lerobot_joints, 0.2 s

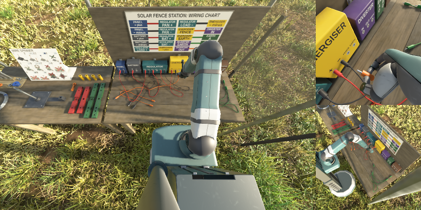R joints 4 54 97 0 94, 689 -11 125, 46 57 -68, 18 -81 -56, 1, tips 18 35 106, 19 56 107, 6 45 62. Torso joints 786. Base. Head 0 64. Camera 2 173 896, 44 0 -90, 0 -100 0
{"j1.pos": 4.0, "j2.pos": 54.5, "j3.pos": 96.9, "j4.pos": 0.0, "j5.pos": 94.4, "grip.pos": 1, "thumb_x.pos": 18.4, "thumb_y.pos": 34.9, "thumb_z.pos": 105.9, "index_x.pos": 18.6, "index_y.pos": 56.5, "index_z.pos": 107.4, "middle_x.pos": 6.2, "middle_y.pos": 45.0, "middle_z.pos": 62.3, "t1.pos": 785.7, "forward.pos": 0.0, "left.pos": 0.0, "turn_left.pos": 0.0, "pan.pos": 0.1, "tilt.pos": 63.9}

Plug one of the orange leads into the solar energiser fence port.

{"j1.pos": 6.5, "j2.pos": 62.7, "j3.pos": 82.0, "j4.pos": 10.4, "j5.pos": 98.1, "grip.pos": 0, "thumb_x.pos": 21.0, "thumb_y.pos": 56.2, "thumb_z.pos": 91.0, "index_x.pos": 23.9, "index_y.pos": 35.3, "index_z.pos": 92.3, "middle_x.pos": 6.2, "middle_y.pos": 44.8, "middle_z.pos": 62.5, "t1.pos": 785.7, "forward.pos": 0.0, "left.pos": 0.0, "turn_left.pos": 0.0, "pan.pos": 0.1, "tilt.pos": 63.9}
